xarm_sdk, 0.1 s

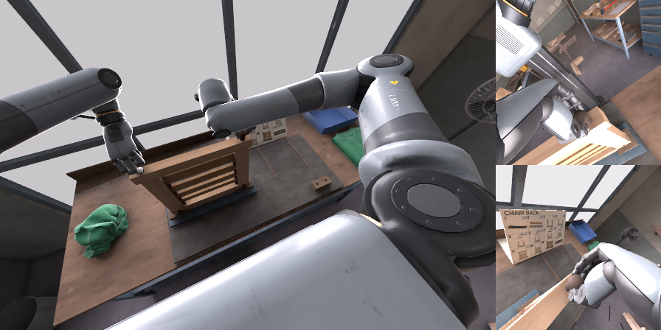R 539 -194 440, 0 0 -100, 36 -93 0, 22, tips 15 24 123, 25 63 124, 6 63 124, -13 40 64. L 535 178 441, 0 -1 -100, 100 1 0, 23, tips 17 -24 123, 25 -64 124, 6 -62 124, -13 -40 63. Base. Head -24 55. Camera 117 -29 872, 52 -23 -82, -41 -91 0
right.set_servo_cartesian([539.1, -193.9, 440.4, -179.9, -0.3, 21.4])
right.set_gripper_position(199)
right.move_thumb(15.4, 24.0, 123.2)
right.move_index(25.0, 63.3, 124.5)
right.move_middle(5.6, 62.6, 124.3)
right.move_ring(-13.2, 40.4, 64.0)
left.set_servo_cartesian([534.8, 177.9, 441.4, 179.7, 0.4, 90.8])
left.set_gripper_position(200)
left.move_thumb(17.4, -24.0, 123.1)
left.move_index(25.0, -63.7, 124.1)
left.move_middle(5.6, -62.5, 124.1)
left.move_ring(-13.2, -40.5, 63.4)
base.move(0.0, 0.0, 0.0)
head.move(-23.9, 55.0)

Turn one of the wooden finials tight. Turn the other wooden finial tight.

right.set_servo_cartesian([538.0, -194.0, 440.2, -179.8, -0.2, 20.5])
right.set_gripper_position(66)
right.move_thumb(20.0, 56.4, 111.3)
right.move_index(23.0, 45.5, 117.6)
right.move_middle(5.6, 45.5, 116.4)
right.move_ring(-13.2, 40.4, 61.1)
left.set_servo_cartesian([533.8, 177.4, 441.6, 179.7, 0.3, 90.2])
left.set_gripper_position(71)
left.move_thumb(18.4, -45.6, 117.0)
left.move_index(24.0, -52.7, 121.1)
left.move_middle(5.6, -51.5, 120.0)
left.move_ring(-13.2, -40.5, 61.1)
